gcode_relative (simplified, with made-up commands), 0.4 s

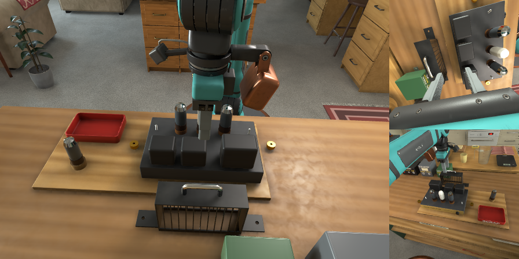R 741 -18 217, 1 0 -100, -98 -18 -1, 50. Base. Camera 1117 36 547, -72 -14 -68, -21 98 2

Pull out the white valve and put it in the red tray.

G91 G1 X-91.1 Y-15.8 Z-15.7
